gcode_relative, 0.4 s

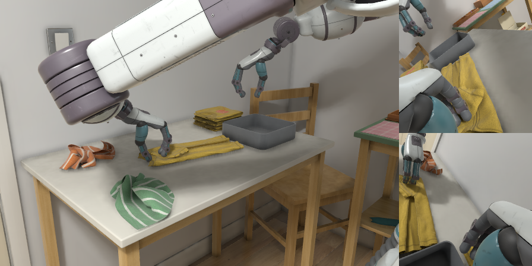R 582 -382 176, 0 0 -100, 88 47 0, 32, tips 21 32 153, 30 84 155, 6 84 155. L 683 7 24, -3 -13 -99, 28 95 -13, 31, tips 22 -33 153, 30 -83 155, 5 -85 154. Camera -117 753 439, 61 -73 -30, -77 -64 0

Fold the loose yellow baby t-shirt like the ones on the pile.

T1 G91 G1 X0.0 Y-0.1 Z0.0 A0.0 B0.0 C0.0 S32.6
T2 G91 G1 X-0.1 Y-0.3 Z-0.3 A0.0 B0.0 C0.0 S10.8
T2 M100 (thumb) 0.8 -8.6 -1.8
T2 M100 (index) 0.0 5.4 -0.9
T2 M100 (middle) 0.0 3.5 -1.2
